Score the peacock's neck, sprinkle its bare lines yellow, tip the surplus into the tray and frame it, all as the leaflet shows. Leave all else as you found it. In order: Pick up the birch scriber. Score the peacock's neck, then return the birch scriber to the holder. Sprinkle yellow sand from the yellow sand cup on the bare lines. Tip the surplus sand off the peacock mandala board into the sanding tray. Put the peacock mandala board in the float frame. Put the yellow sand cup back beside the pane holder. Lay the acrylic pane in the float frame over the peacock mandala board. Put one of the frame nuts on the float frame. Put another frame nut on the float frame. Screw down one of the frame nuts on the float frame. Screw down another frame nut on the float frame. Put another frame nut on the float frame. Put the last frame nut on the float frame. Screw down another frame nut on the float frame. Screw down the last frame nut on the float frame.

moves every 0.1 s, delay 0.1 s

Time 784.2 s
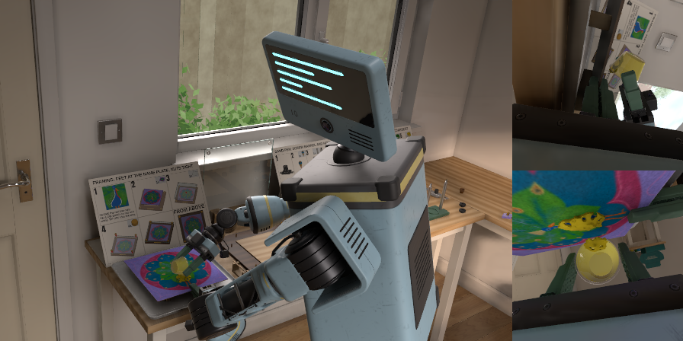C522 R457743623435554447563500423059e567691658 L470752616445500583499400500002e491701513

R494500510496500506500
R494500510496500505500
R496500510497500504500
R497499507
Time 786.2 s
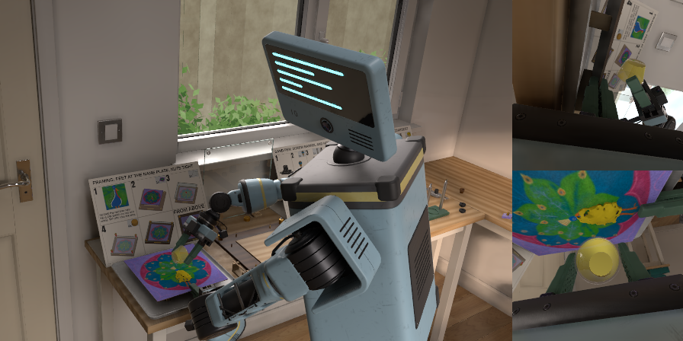C522 R459737631453578459567502426059e559676664 L470752616445500583499400500002e491701513

R517498516513491489500
R518498516513491489500
R518498517513491489500
R518498517512491489500
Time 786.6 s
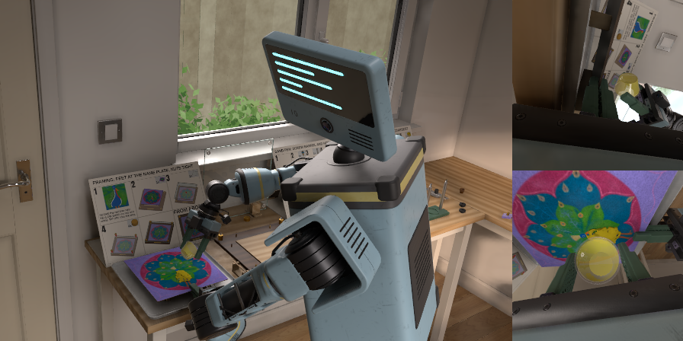C522 R467736638471591471577504436059e557670666 L470752616445500583499400500002e491701513

R517498517512491489500
R517497517513491489500 L500499499
R518497519513491490500e494485503 L501492498499500500500e491494497
R520497521513490491500 L503484496498500499500
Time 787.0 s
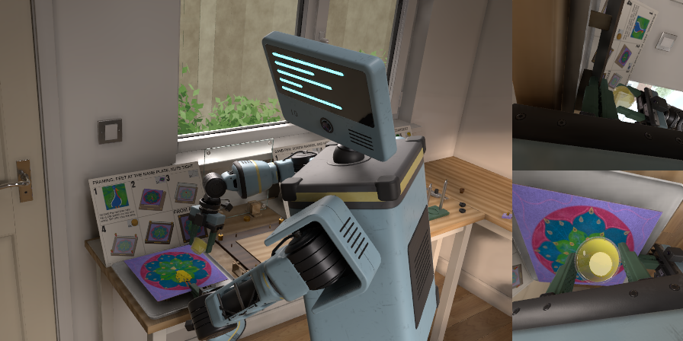C522 R474735646488598486585502447059e555664667 L471752615445501583499400501002e489700512

R522497527513489492500 L506478491496500497500
R524498532513489493500 L510475484494500496500
R525499539513488495500 L515471478492500495500e474482473
R527499543513487496500 L518470473490500494500e474479474
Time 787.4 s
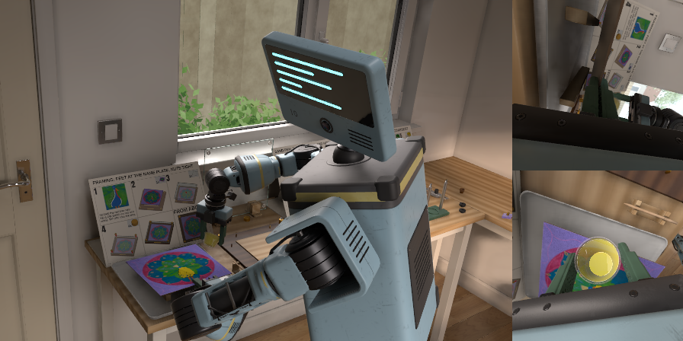C522 R484734660499600504593503463059e558660670 L475741609445514582492401511002e479693503

R528499545513486497500 L520470471489500493500e477478476
R528499546513486497500 L520472472489501493500e480480479
R528498546513486497500 L516475477491501494500e485483485
R528499545512487497500 L511481482494500495500e490487490
